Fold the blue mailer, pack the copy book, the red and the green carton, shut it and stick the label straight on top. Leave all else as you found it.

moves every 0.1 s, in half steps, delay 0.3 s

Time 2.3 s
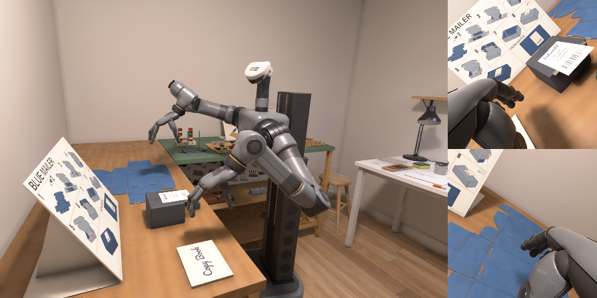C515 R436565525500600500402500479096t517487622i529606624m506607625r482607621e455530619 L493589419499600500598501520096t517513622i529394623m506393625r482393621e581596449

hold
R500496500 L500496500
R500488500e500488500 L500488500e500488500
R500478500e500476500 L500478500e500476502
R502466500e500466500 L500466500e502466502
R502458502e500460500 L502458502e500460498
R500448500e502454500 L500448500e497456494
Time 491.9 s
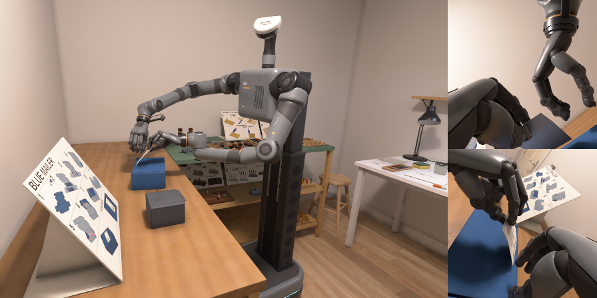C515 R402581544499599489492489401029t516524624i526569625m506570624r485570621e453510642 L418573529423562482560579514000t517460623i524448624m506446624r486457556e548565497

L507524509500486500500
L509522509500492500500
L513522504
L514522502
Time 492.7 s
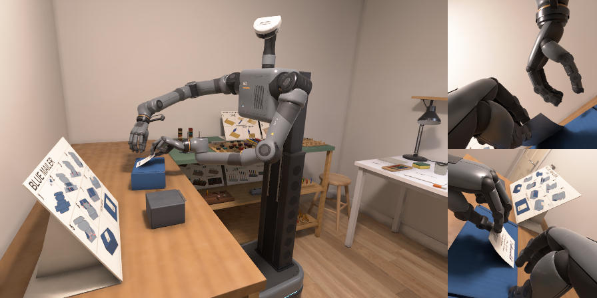C515 R402581544499599489492489401029t516524624i526569625m506570624r485570621e453510642 L422581531425561475558579520000t517460623i524448624m506446624r486457556e548566501

L510520501
L508518501
L506510501
L502504500
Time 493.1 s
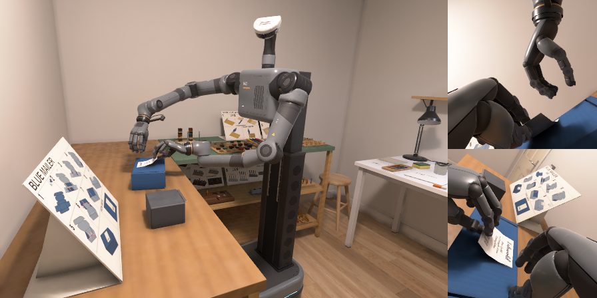C515 R402581544499599489492489401029t516524624i526569625m506570624r485570621e453510642 L424585532425561475558579520000t517460623i524448624m506446624r486457556e550567501

hold
hold
hold
hold
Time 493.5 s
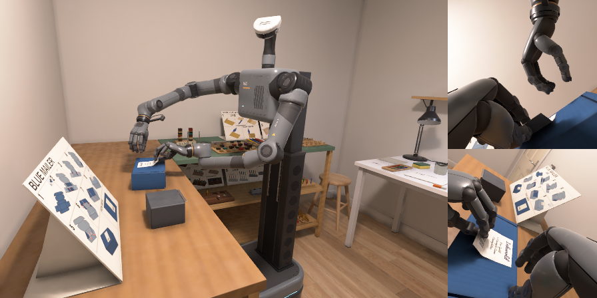C515 R402581544499599489492489401029t516524624i526569625m506570624r485570621e453510642 L425587532425561475558579520000t517460623i524448624m506446624r486457556e551567501

hold
L502500500
hold
Lt502492498i499508497m500503499
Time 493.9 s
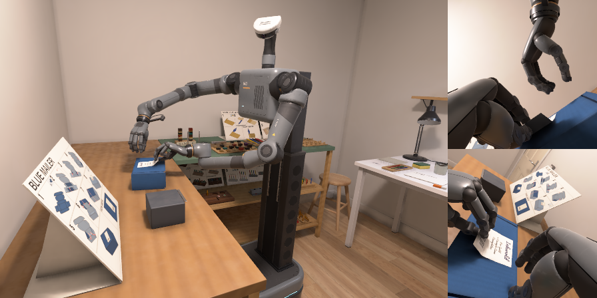C515 R402581544499599489492489401029t516524624i526569625m506570624r485570621e453510642 L425587532425561475558579520000t517460623i524448624m506446624r486457556e550567501

hold
hold
R511510454508494501500 Lt502490497m500504499
R523522412516488500500
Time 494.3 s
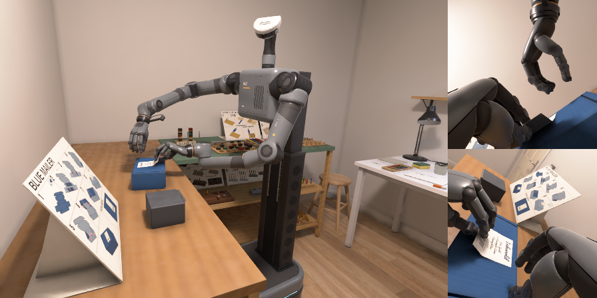C515 R402581544499599489492489401029t516524624i526569625m506570624r485570621e453510642 L425587532425561475558579520000t517460623i524448624m506446624r486457556e551567501

R526528401518486499500 L500500498
R521528420516488500500
R514526458
R506520489502498502500e497504482
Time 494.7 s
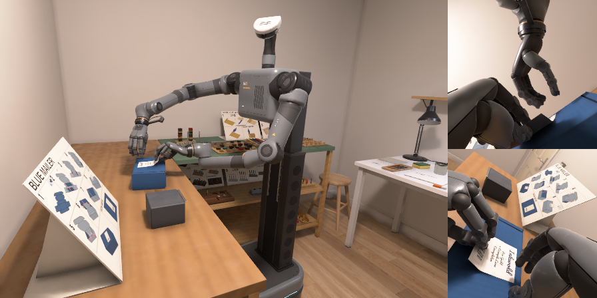C515 R405584533500600497497497400030t516524624i526569625m506570624r485570621e450513634 L425587532425561475558579519000t517460623i524448624m506446625r486457556e551567501

R501512504e500498498 L501498504
hold
hold
hold
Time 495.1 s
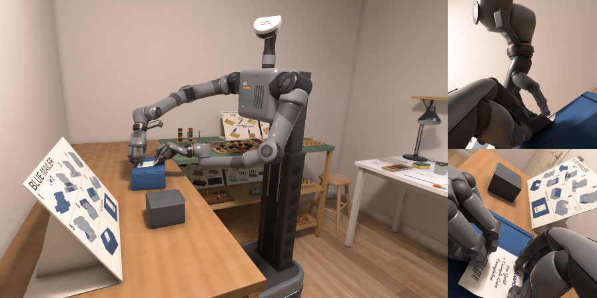C515 R408589525500600503502502400030t516524624i526569625m506570624r485570621e447516623 L425587531425561475558579520000t517460623i524448624m506447625r486457556e551567501

hold
R502500500
R502502500
R500508498 L500500498
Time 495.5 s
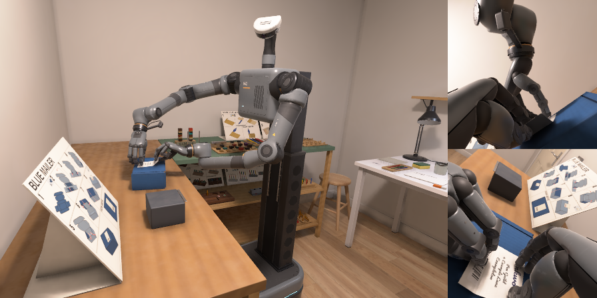C515 R408589526500600502502502400030t516524624i526569625m506570624r485570621e447516623 L425587532425561475558579520000t517460623i524448624m506447625r486457556e551567501

R500512500
R500516500i500501500
R500518502
hold
